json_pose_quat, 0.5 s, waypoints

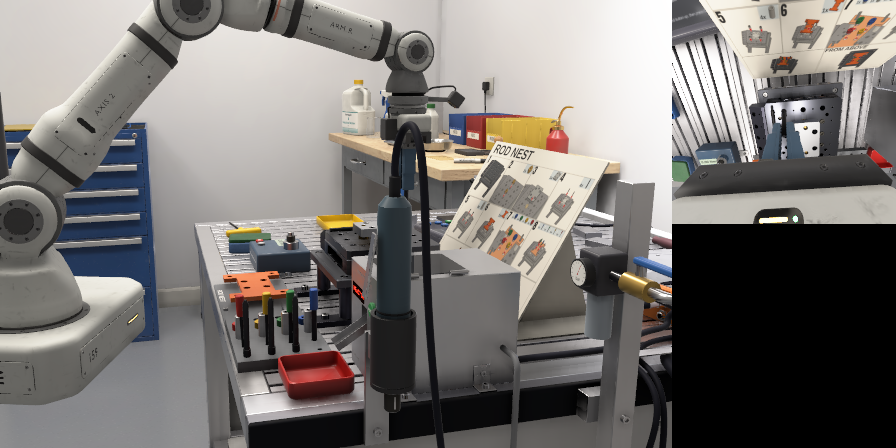R 637 243 1005, 0 0 -100, 34 -94 0, 7. Camera 627 -976 1190, -9 97 -21, 100 9 -1
{"arm": {"position": [0.637, 0.243, 1.005], "rotation": [0.000, -0.985, -0.171, 0.000], "gripper": 0.007}}

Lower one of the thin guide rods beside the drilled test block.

{"arm": {"position": [0.636, 0.243, 0.996], "rotation": [0.000, -0.985, -0.171, 0.002], "gripper": 0.000}}
